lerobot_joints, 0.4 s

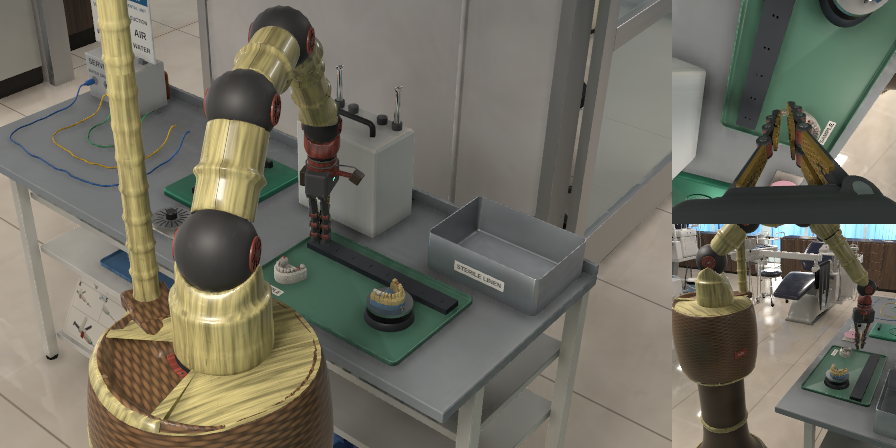R joints -48 43 31 68 0 37 -85, 476 502 99, 0 0 -100, -73 -69 0, 10. Torso joints 418. Base. Camera -417 -1182 1355, 41 74 -54, 88 -48 0
{"j1.pos": -48.3, "j2.pos": 43.1, "j3.pos": 31.1, "j4.pos": 68.3, "j5.pos": 0.1, "j6.pos": 37.2, "j7.pos": -85.1, "grip.pos": 8, "t1.pos": 418.3, "forward.pos": 0.0, "left.pos": 0.0, "turn_left.pos": 0.0}

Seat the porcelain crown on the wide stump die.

{"j1.pos": -44.6, "j2.pos": 39.2, "j3.pos": 32.5, "j4.pos": 72.2, "j5.pos": 0.4, "j6.pos": 36.2, "j7.pos": -40.6, "grip.pos": 6, "t1.pos": 418.2, "forward.pos": 0.1, "left.pos": -0.2, "turn_left.pos": 0.0}
